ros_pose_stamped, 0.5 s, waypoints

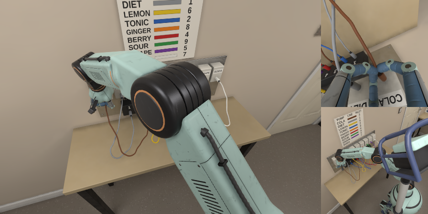R 609 283 1041, 34 -1 -94, 78 56 28, 0, tips 0 1 132, 10 8 132, -7 1 132. Base. Camera 50 187 1515, 69 -20 -69, -28 -96 0
pose: {position: {x: 0.6094, y: 0.2830, z: 1.0408}, orientation: {x: 0.460, y: 0.871, z: 0.078, w: 0.154}}
gripper: {position: 0.0000}
thumb: {thumb_x: 0.0000, thumb_y: 0.0006, thumb_z: 0.1316}
index: {index_x: 0.0105, index_y: 0.0078, index_z: 0.1324}
middle: {middle_x: -0.0072, middle_y: 0.0012, middle_z: 0.1318}
base: {forward: 0.0000, left: 0.0000, turn_left: 0.000}

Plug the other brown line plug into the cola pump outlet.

pose: {position: {x: 0.6232, y: 0.2830, z: 1.0411}, orientation: {x: 0.455, y: 0.863, z: 0.101, w: 0.196}}
gripper: {position: 0.0142}
thumb: {thumb_x: 0.0000, thumb_y: 0.0156, thumb_z: 0.1179}
index: {index_x: -0.0116, index_y: -0.0068, index_z: 0.1122}
middle: {middle_x: 0.0125, middle_y: -0.0073, middle_z: 0.1127}
base: {forward: 0.0001, left: 0.0000, turn_left: 0.000}
